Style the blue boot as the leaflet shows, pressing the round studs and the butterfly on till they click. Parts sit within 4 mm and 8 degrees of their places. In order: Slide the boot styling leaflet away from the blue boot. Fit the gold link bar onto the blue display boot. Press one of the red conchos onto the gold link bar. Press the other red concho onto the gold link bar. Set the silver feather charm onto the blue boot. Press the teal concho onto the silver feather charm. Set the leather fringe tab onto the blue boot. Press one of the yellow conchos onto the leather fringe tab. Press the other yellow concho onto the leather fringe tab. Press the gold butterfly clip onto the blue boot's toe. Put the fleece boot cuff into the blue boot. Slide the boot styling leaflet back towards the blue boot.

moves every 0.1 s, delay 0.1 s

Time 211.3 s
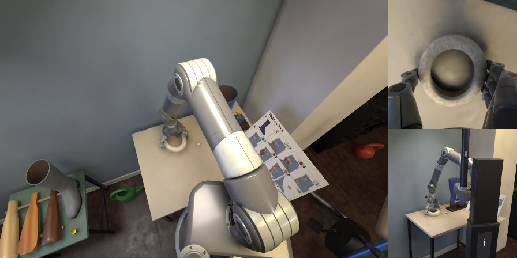C559 R472742377500600500585500553146t500414676i530579679m500583678r470578679e504586341 E505559

Ri500496500r500502500
Ri500499500
Rt500508502i500497501m500497501r500495501
Rt500514503i500494501m500494501r500490501
Rt500518504i500491502m500492502r500489501
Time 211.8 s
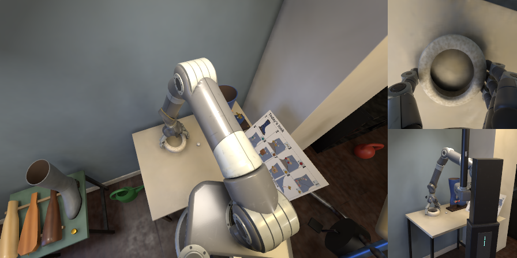C559 R472742377500600500585500553144t500415676i530577678m500583679r470577678e504586342 E505559

Ri500490502
Rt500516503i500489502m500493502r500489502
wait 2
R500496499
R500491499
R501484500500498499500
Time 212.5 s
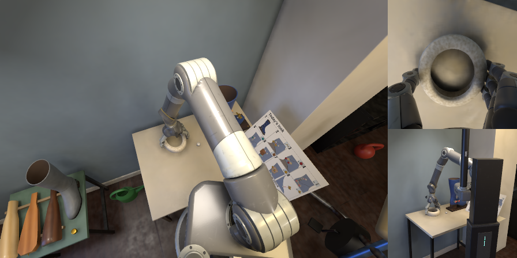C559 R473741377500600500585500553141t500417676i530577678m500582679r470577678e504585341 E505559

R501476500499496499500
R504465499498491497500
R508456497497487495500e511469490
R510452496498486495500e513467488
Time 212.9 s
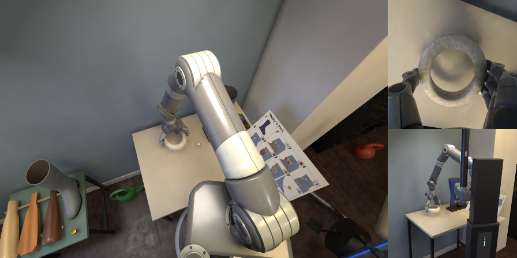C559 R474731376503600499580499560141t500417676i530577678m500582679r470577678e506577338 E505559

R513452496498486495500
R514452497498486495500
R514452497499487495500
R513452498499487495500
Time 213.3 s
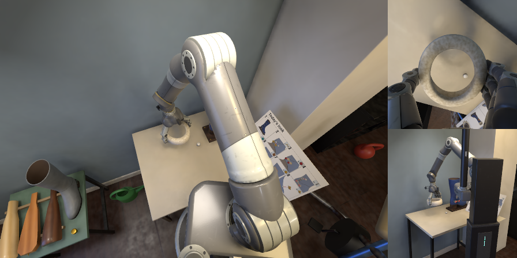C559 R479709375510600498565495576141t500417676i530577678m500582679r470577678e512561332 E505559

R512452499499486495500
R512451501499485495500
R511451502499484495500
R511451504499483496500
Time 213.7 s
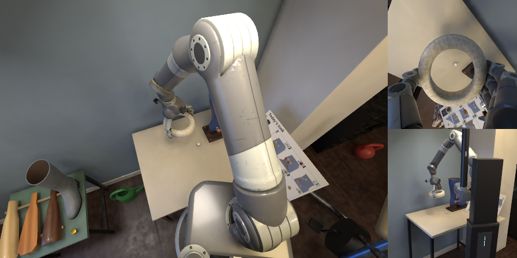C559 R484688374516599501547491588141t500417676i530577678m500582679r470577678e517547322 E505559

R511452504499483496500
R513453505500484496500
R515454506499484497500
R520456507499483498500
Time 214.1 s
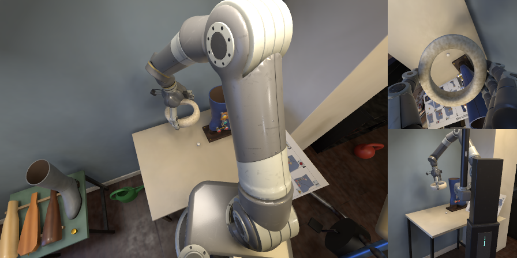C559 R490663377521598507519489598141t500417676i530577678m500582679r470577678e526535309 E505559

R526459510498484498500
R533465512498485499500
R538471514498486501500
R542479515497488502500
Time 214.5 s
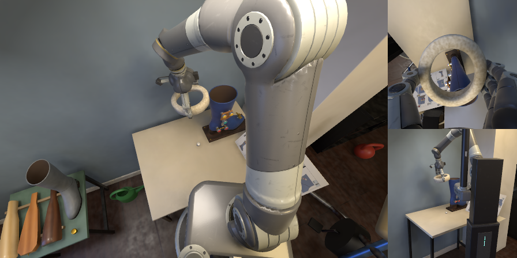C559 R503646381520598510493491599141t500417676i530577678m500582679r470577678e535529300 E505559

R545484517497490502500
R546489518497491503500
R546493518496491504500
R546498518495491506500e524505511
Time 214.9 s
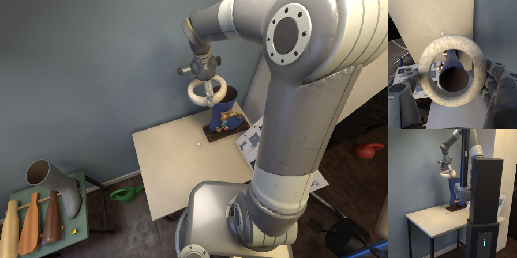C559 R520640388515599508479495598141t500417676i530577678m500582679r470577678e541528299 E505559

R543502517495491507500
R531505513495492507500
R516506506496494506500
R505504502498497504500
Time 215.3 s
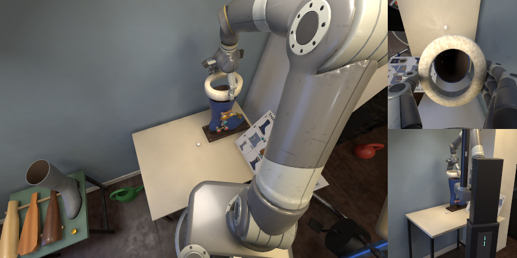C559 R537641395503600502466500594141t500417676i530577678m500582679r470577678e550531305 E505559

hold
hold
Rt500514503r500488502
hold
